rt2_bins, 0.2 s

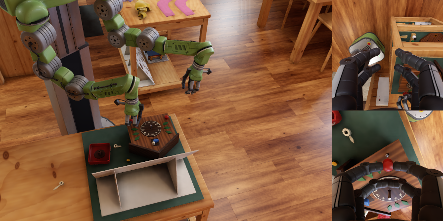R 488 -25 98, 4 2 -100, -49 87 0, 13, tips 19 -14 130, 18 16 130, -18 5 130, -18 -5 130. L 551 311 143, -14 -21 -97, 85 -52 -1, 27, tips 18 21 146, 18 -22 146, -18 -22 146, -18 22 146. Base. Camera 1288 -716 1277, -45 53 -72, 74 68 3

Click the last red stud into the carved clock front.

0 128 128 127 128 128 128 255 128 128 128 128 128 128 128 128 128 128 128 128 128 128 128 128 128 128 200 128 128 128 128 128 128 128 128 128 128 128 128 128 128 128
